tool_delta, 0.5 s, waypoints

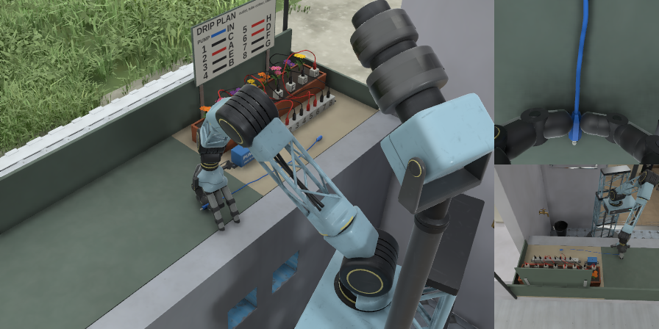R -133 1354 1350, -7 99 -7, 66 -1 -75, 7, tips 0 -17 157, 30 116 163, 0 13 159, -30 110 169. Camera 2276, 0 65 76, 100 0 0

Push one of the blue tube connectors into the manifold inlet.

R483512384499480471493t500515492i500486509m500475484r500493504
